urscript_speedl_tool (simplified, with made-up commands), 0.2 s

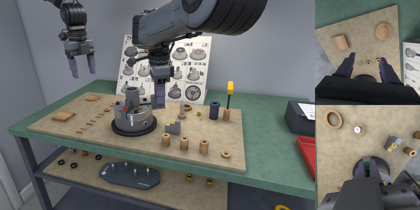R 2 281 640, 0 100 0, 20 0 -98, 16. L -293 223 776, 0 100 0, 69 0 73, 62. Base. Camera 382, -1 43 90, 100 2 0

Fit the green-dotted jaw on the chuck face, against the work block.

right: speedl(in_tool([-0.020, 0.000, -0.001, 0.00, 0.00, 0.00]), a=5)
right: rq_move(255)
left: speedl(in_tool([0.000, 0.000, 0.000, 0.00, 0.00, 0.00]), a=5)
left: rq_move(87)
set_base([0.000, 0.000, 0.00])
